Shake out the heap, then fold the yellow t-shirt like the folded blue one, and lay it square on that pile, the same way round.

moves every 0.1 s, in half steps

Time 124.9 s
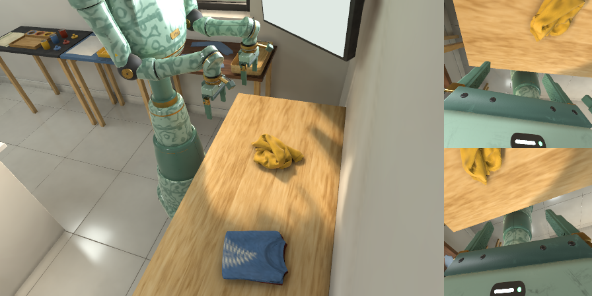C546 R479680481500600501454501411110e407627481 L517678532501600500455500411110e457626574

hold
R500504500 L500504500
R500514500e500514500 L500514500e500514500
R500526500e498530501 L498526501e499530498
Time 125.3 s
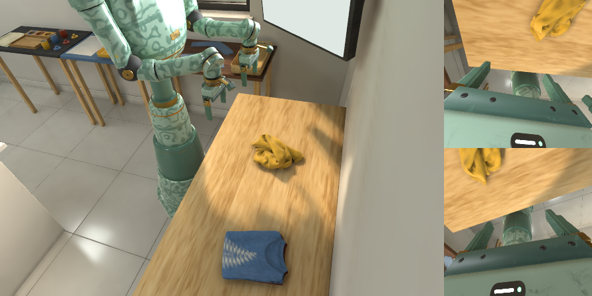C546 R479682481500600501454501411110e407628481 L517680532501600500455500411110e457627574

R498538501e498540501 L498538501e498540501
R498548501e499542498 L500548500e502542503
R500550500e499542496 L500550500e502542503
R500544500e501542497 L500544500e500542500
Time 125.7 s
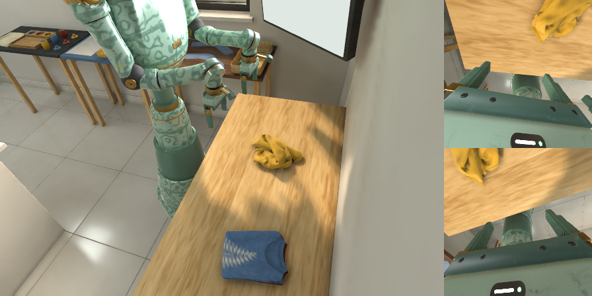C546 R479693481500600501455501411110e407637481 L517691532501600500455500411110e458636575

R500542500e500542500 L500542500e500542500
R498542501e500542500 L500542500e500542500
R500540500e500542500 L498540501e500542500
R500538500e500542500 L499538498e500542500
